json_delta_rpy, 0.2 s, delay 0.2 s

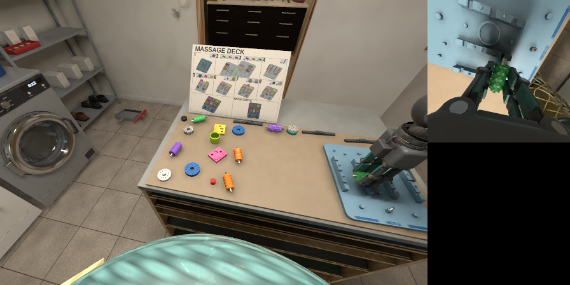R 545 -299 97, 0 1 -100, -98 -19 -1, 28. Camera 125 26 537, 65 23 -73, 34 -94 0

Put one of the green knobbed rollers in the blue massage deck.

{"arm": {"position": {"x": -0.8, "y": 0.1, "z": -1.8}, "rotation": {"roll": -0.1, "pitch": -0.1, "yaw": -0.3}, "grip": 0.17}}
